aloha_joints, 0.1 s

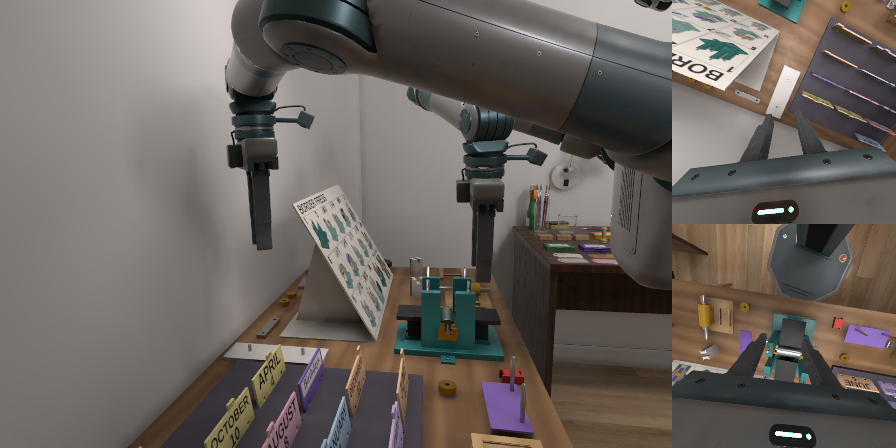R joints 111 7 -100 132 -77 76 111, 340 10 144, 2 -9 -100, -19 98 -9, 65. L joints 111 31 -107 84 -72 86 -88, 676 199 217, 0 0 -100, -67 74 0, 40. Torso joints 662. Camera 281 793 363, 39 -90 -17, -92 -39 -3
[1.944, 0.545, -1.866, 1.474, -1.249, 1.508, -1.535, 0.31, 1.935, 0.117, -1.738, 2.311, -1.346, 1.329, 1.932, 0.51, 0.662]

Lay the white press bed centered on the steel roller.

[1.949, 0.552, -1.931, 1.542, -1.246, 1.431, -1.021, 0.45, 1.984, 0.303, -1.695, 2.340, -1.262, 1.380, 1.779, 0.51, 0.662]
